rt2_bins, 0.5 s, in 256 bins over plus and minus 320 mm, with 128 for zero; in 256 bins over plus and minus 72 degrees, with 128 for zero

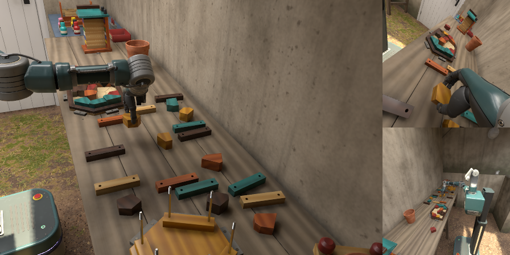R 488 -445 100, 0 0 -100, 15 99 0, 43, tips 15 15 124, 24 73 125, 7 71 125, -10 42 56, -22 41 51. Base. Camera 204 -1328 625, 43 73 -52, 88 -48 5

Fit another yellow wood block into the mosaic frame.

0 127 160 129 128 128 185 182 128 128 128 128 128 128 128 128 128 128 128 128 128 128 128 128 128 128
